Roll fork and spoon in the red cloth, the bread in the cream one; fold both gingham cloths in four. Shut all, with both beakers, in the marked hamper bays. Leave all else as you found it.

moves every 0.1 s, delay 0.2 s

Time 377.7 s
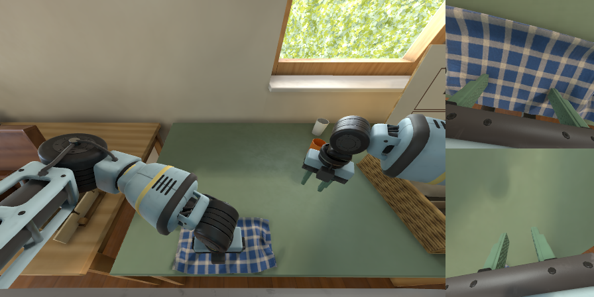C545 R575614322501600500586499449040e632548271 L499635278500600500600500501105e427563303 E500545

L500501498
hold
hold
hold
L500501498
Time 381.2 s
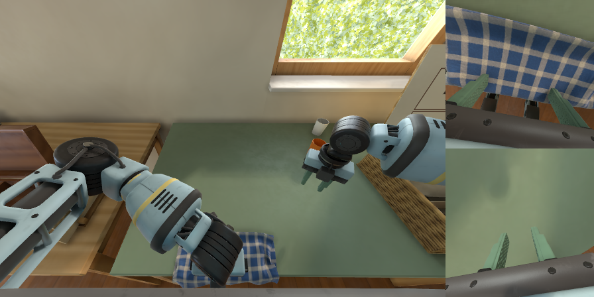C545 R575614322501600500586499449040e632548271 L499635268500600500600500498105e431566303 E500545

L497472506500497500460
L491479510500492500460
L486488514500487500463
L483493516500484500500
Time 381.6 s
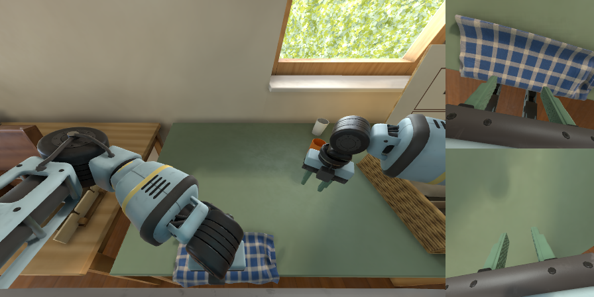C545 R574614322501600500586500449040e632548271 L498624270500600500600500502070e430560304 E500545

L483494516500484500500
L483494516500485500500
L483493516500485501500
L484493516500485501500
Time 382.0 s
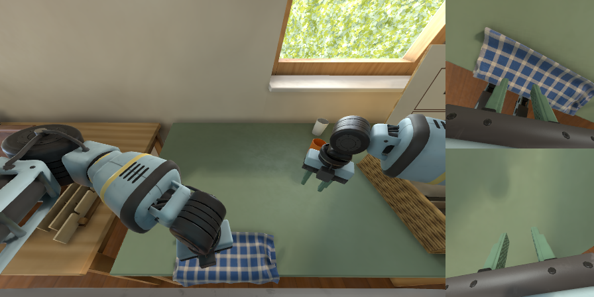C545 R575614322501600500586500449040e632548271 L491621277500600500597500525040e420557303 E500545

L484493517500485500500
L483493517500485500500
L483494516500484500500
L483494516500484500500
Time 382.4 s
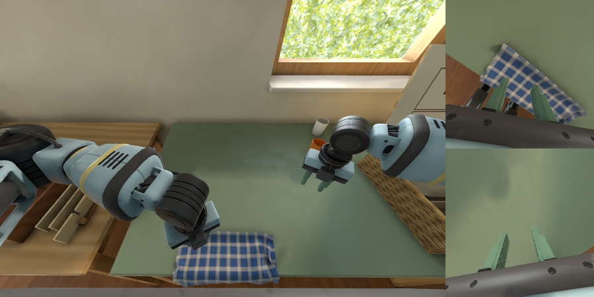C545 R574614322501600500586500449040e632548271 L484618284500600500589500546040e410555300 E500545

L483493516500485500500
L484493516500485500500
L484494516500485501500
L483494516500485501500e484492492
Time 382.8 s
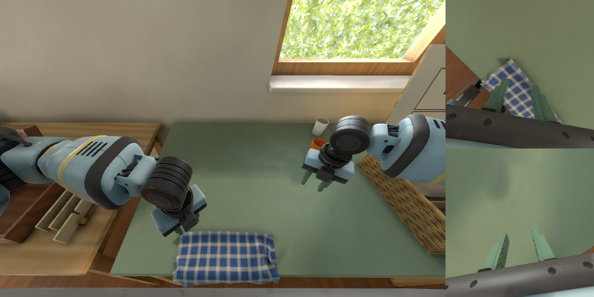C545 R575614322501600500586500449040e632548271 L476615290500600500576500565040e400553296 E500545

L483493516501485500500
L483493516501484500500
L483493516500485500500
L483494517500485500500
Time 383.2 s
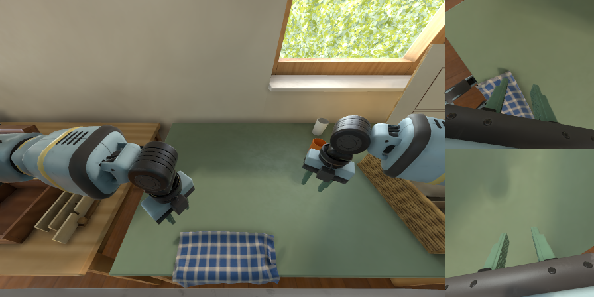C545 R575614322501600500586499449040e632548271 L469612297500600500559500581040e393550292 E500545

L484494516500485500500
L484493516500484500500
L483493516500484501500
L483493516500485501500
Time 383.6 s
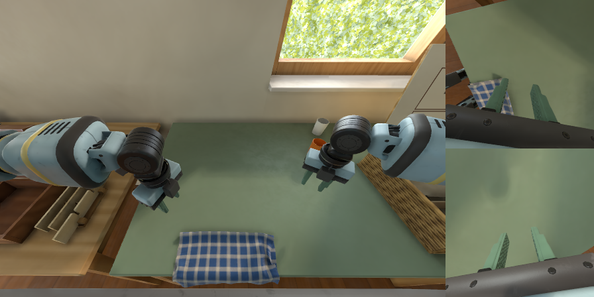C545 R575614322501600500586500449040e632548271 L462609304500600500539500592040e387549288 E500545

L483494516500485500500
L483493516500485500500
L484494516500485500500e492494493
L487495513501488500500
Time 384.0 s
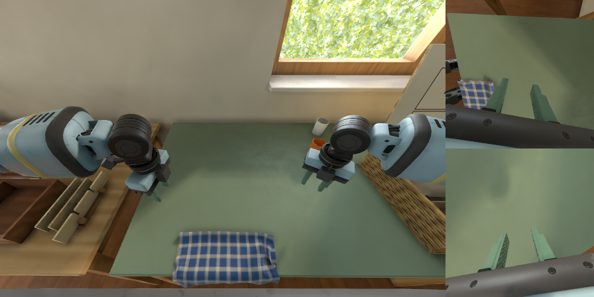C545 R575614322501600500586500449040e632548271 L456606310500600500520500598040e383548284 E500545

L490496509500491500500
L494498505500495500500
L498499502
hold
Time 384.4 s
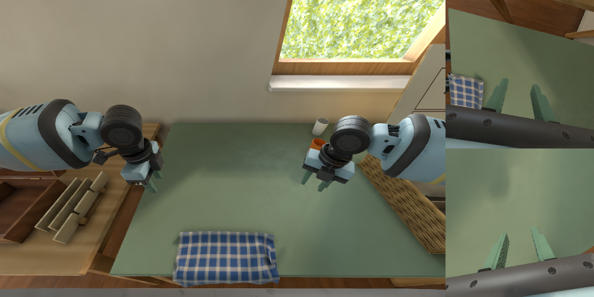C545 R575614322501600500586499449040e632548271 L450604316500600500501500600040e381546282 E500545

hold
B497500500
B490502500
B479504500
B468506500
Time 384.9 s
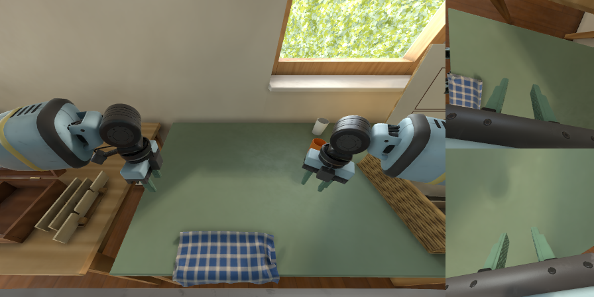C545 R574614321501600500586499449040e632548271 L449604316500600500500500600040e380546282 E500545

B457507500
B449509500
B442510500
B439511500
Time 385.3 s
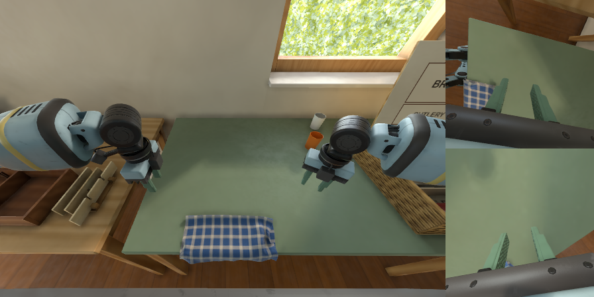C545 R575614321501600500586499449040e632548273 L449604316500600500500500600040e381546284 E500545

B436512500
B435512500
B435511500
B439510500
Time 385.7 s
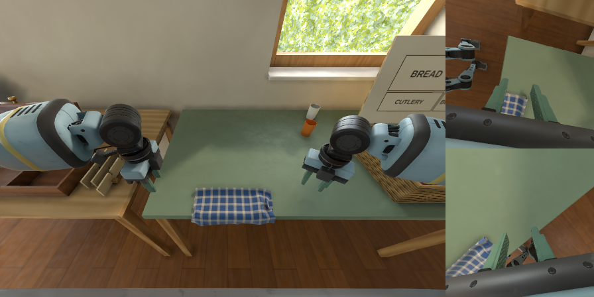C545 R574614322501600500586499449040e633548274 L449604316500600500500500600040e381546285 E500545

B444510500
B451509500
B459507500
B469505500
